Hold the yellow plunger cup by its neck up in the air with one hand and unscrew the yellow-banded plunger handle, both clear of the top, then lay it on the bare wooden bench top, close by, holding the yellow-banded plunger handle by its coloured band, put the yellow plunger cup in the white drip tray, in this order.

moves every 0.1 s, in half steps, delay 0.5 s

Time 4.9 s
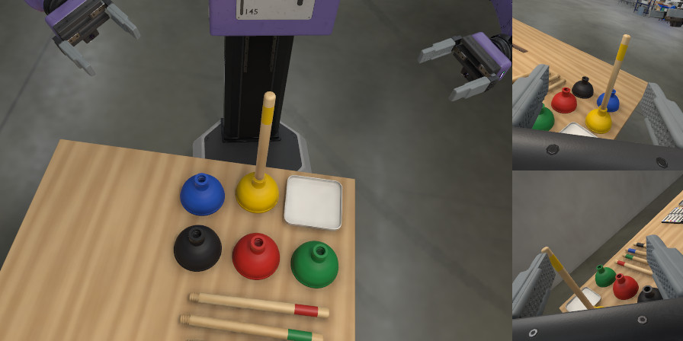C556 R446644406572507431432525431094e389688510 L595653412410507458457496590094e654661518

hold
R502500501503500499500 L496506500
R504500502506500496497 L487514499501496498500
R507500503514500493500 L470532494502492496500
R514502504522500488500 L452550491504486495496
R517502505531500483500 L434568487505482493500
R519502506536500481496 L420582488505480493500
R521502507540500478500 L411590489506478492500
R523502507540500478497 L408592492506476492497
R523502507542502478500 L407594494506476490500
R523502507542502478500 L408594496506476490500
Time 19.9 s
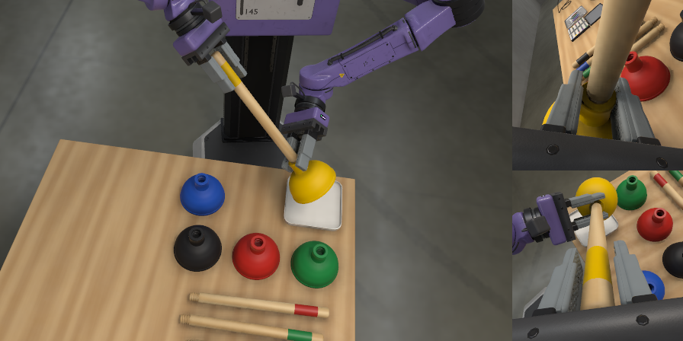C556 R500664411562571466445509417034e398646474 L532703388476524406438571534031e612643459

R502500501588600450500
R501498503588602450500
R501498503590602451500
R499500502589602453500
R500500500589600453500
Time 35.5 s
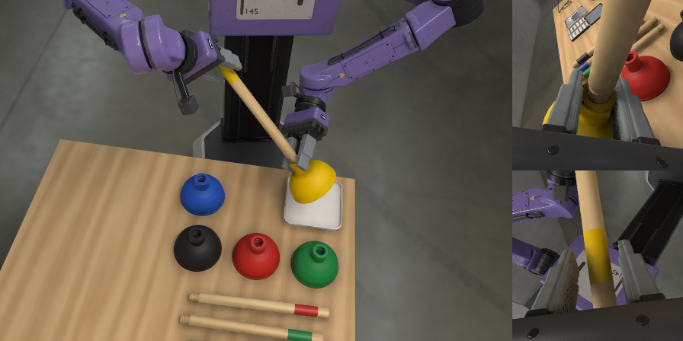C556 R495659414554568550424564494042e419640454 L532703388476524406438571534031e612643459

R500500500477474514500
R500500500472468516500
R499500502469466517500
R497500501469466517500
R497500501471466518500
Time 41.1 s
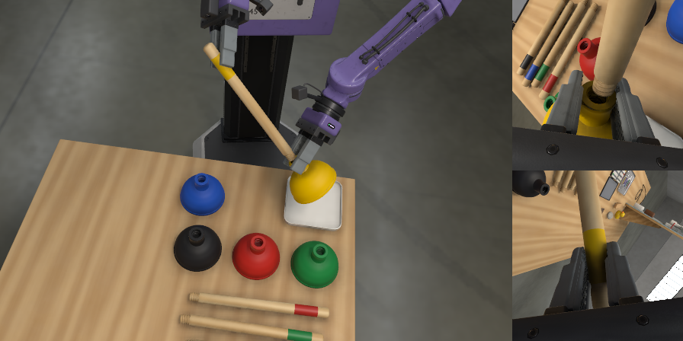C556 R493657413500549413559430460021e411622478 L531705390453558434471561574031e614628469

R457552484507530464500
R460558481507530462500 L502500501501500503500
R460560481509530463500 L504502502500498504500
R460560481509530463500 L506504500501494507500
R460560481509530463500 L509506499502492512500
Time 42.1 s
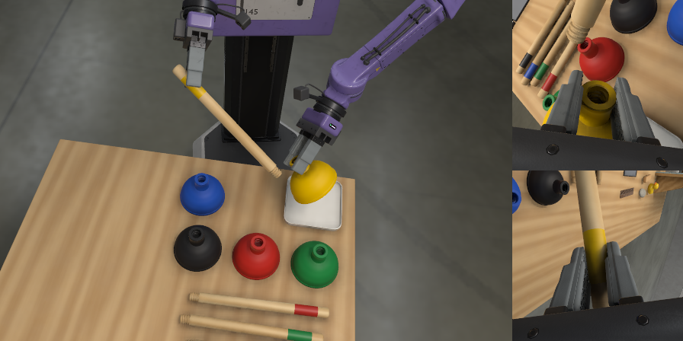C556 R477669410495557418516419443021e400637478 L532705390453558433468559574031e615629469

R460560481507532462500 L519514501505484524500
R462560482507530462500 L520514500505484524500
R462560482507530462500 L520512500505484524500
R463558480507530462500 L520512500505484524500
R463558480507530462500 L520514500505484524500
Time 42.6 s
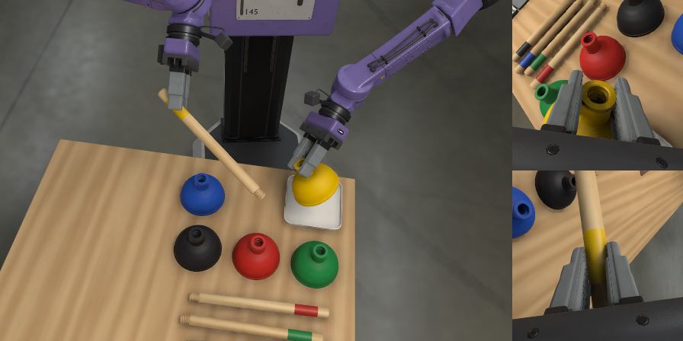C556 R470680406494563422484422439021e395647479 L535707389451553431455552572031e623639468

R463558480507530462500 L520514500505484524500
R463558480507530462500 L520514500505484524500
R463558480507530462500 L520514500505484524500
R462558482507530462500 L520514500505484524500
R464558483507530462500 L518514499503484523500
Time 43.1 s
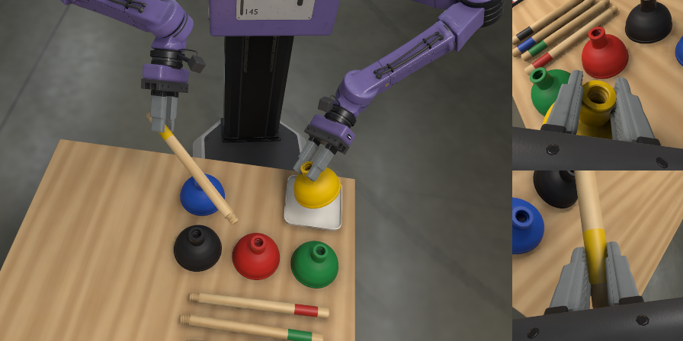C556 R461694401496569428447437443021e392656483 L539711389450547427437538567031e631650470

R465558481507530462500 L520512500503484523500
R465558481507530462500 L520512500505484524500
R463558480507530462500 L520512500505486524500
R463558480507530462500 L518514499506486522500
R465568481507528464500 L517512501505488519500
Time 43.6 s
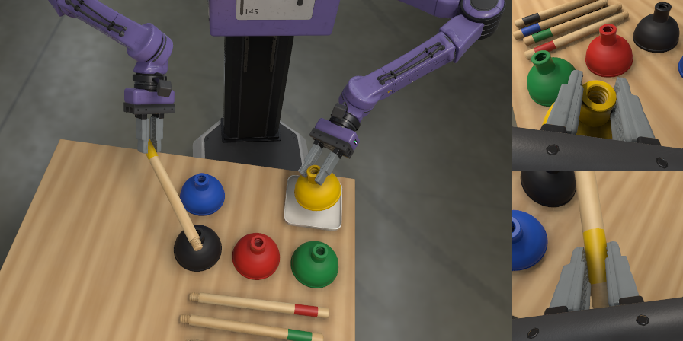C556 R454705397500573432423456453021e389663487 L543714389451542423425525561031e636661473

R468584482508526466500 L513508499504488517500
R475598487505520474500 L511506500501492513500
R485604494 L506504500501494509500
R494594500 L504504500
R499572502 L502500501
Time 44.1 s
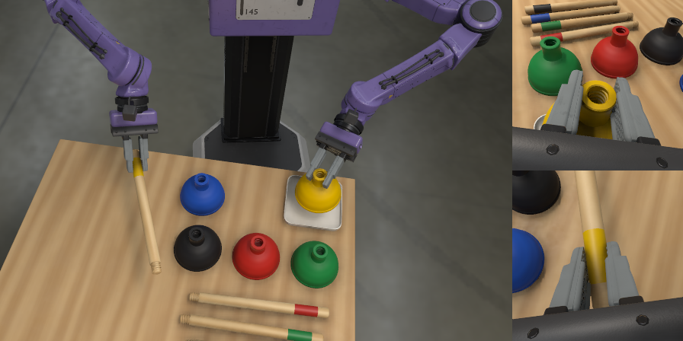C556 R446719392507577436405485472021e388667491 L547717389454537419415508552031e639670476

R501550503500500500500 L502500501
R502534501
R500520500
R500510500
hold
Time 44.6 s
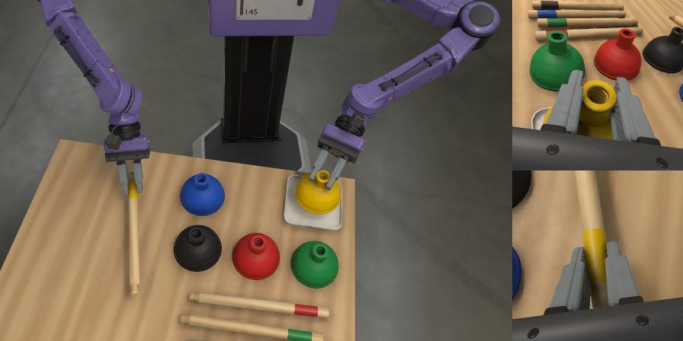C556 R442739390511577437401500483021e389667488 L549718389455534417412501548031e640674478

hold
hold
R500498500500500500517
hold
hold
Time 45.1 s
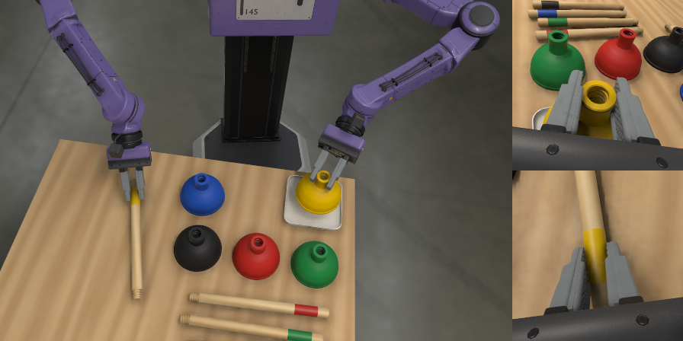C556 R442745390511577438401500483021e390667485 L549718389455534417412501548031e640674478

hold
R499494502
R500486506
R499466513 L499504502
R499444519 L499512502
R497422529500500500507 L498526504
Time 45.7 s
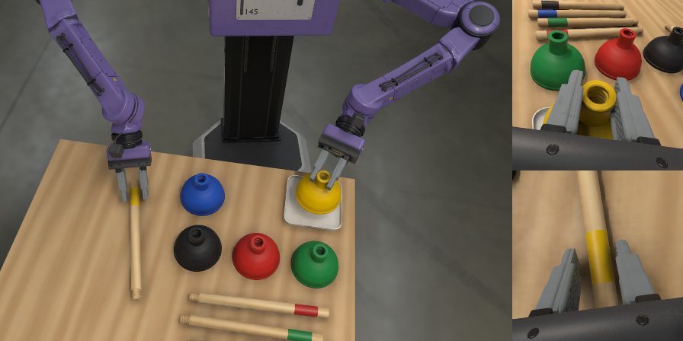C556 R442745390511577438401500483038e390667485 L549718389455534417412501548031e640674478

R495406537 L498542504
R494400541500500500504 L499548502
R495404539 L501544503
R495420533 L501534503
R497442523 L502524501
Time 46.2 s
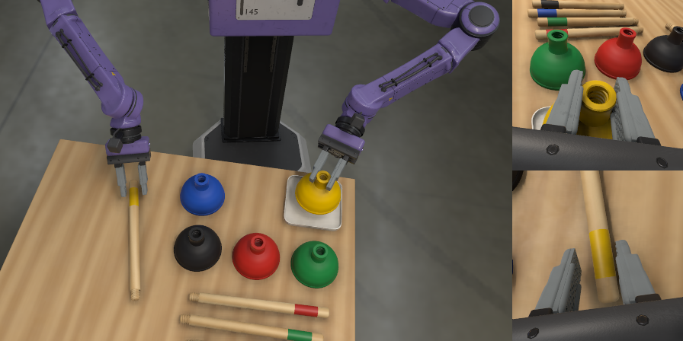C556 R442740392511577438401500483038e389668489 L549719389455534417412500548031e640674478

R498464514 L500516500
R500482506
hold
L500502500502500501500
hold
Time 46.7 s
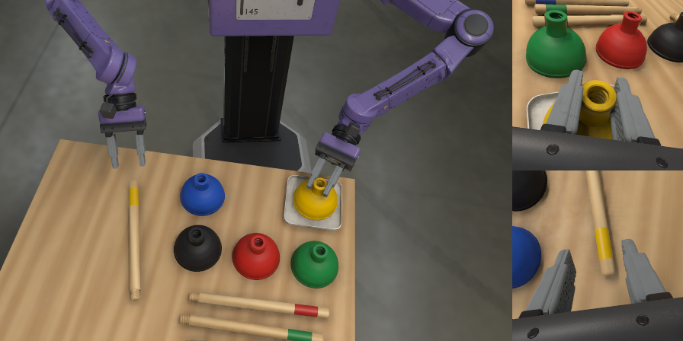C556 R441722398511577437401500483049e387674502 L549727389455534417412500548031e639679478

hold
L500502500500500500524
hold
hold
L500498500
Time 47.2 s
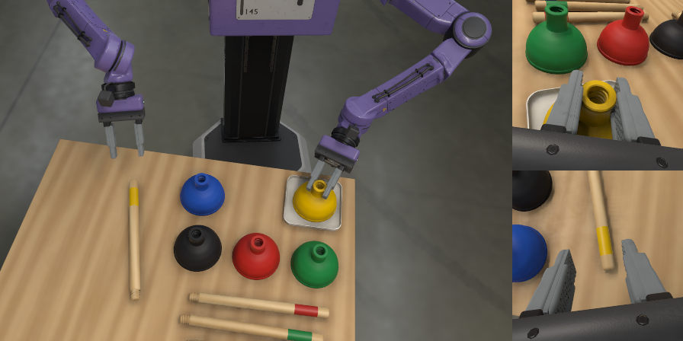C556 R440716401511577437401500483049e387675504 L549729389455534417412501548031e639681478

hold
L502492505
L504484510500500500504
L510468522503500499500
L519452532503500497503
L526438546508500497500
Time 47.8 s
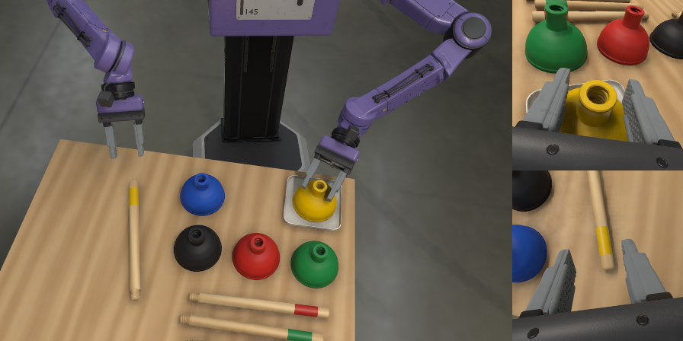C556 R440716401511577437401500483049e387675504 L549729389455534417412500548055e639681478

L532432557510500496500
L532432559511500494500
L528440553511500494503
L520456541509500495500
L513470527506500496500
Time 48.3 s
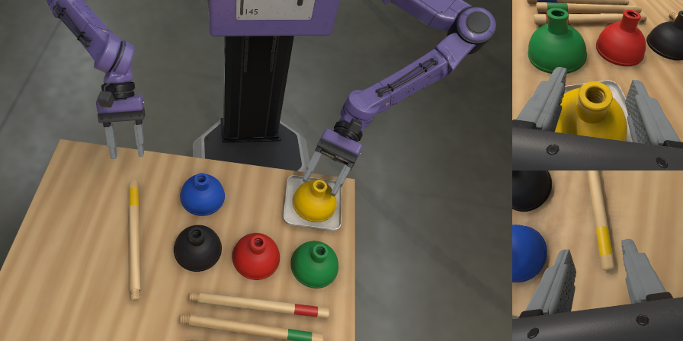C556 R440717401511577437401500483049e387675504 L550725392455535418412500548062e641677480

L507484514
hold
hold
hold
hold
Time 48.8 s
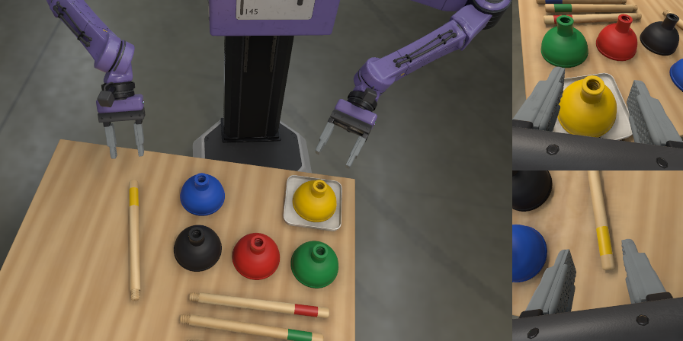C556 R440716401511577437401500483049e387675504 L556712403457542420412500548065e648667491

hold
hold
hold
hold
hold
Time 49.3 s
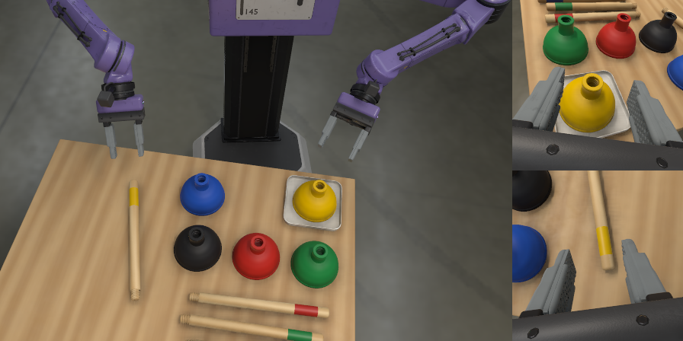C556 R440716401511577437401500483049e387675504 L557710405457544421412500548065e649665493

hold
hold
hold
hold
hold
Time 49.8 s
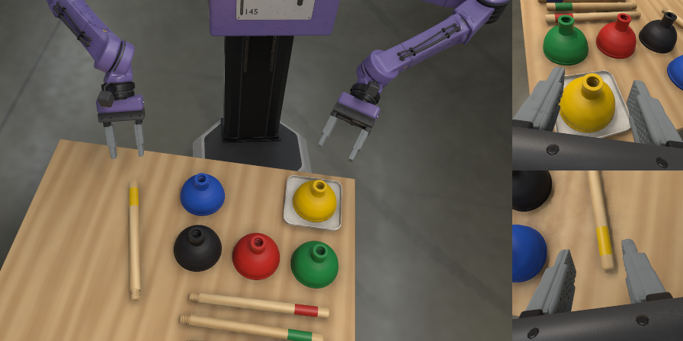C556 R440716401511577437401500483049e387675504 L557710405457544421412500548065e649665493

done
